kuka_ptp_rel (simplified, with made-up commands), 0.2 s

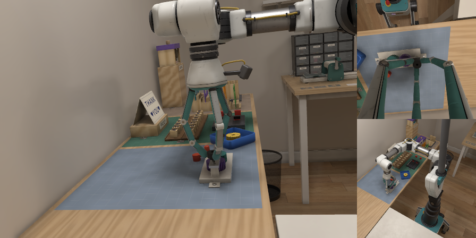R joints 98 6 -87 92 -90 92 -149, 439 150 66, 1 1 -100, 56 83 1, 20, tips 0 -14 199, 15 9 199, -15 9 199. Torso joints 249. Camera 339 811 311, 24 -94 -23, -97 -22 -12

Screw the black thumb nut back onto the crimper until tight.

PTP_REL {A1 -0.32, A2 0.04, A3 -0.33, A4 0.14, A5 -0.34, A6 -0.35, A7 0.09}
GRIP(5.4)
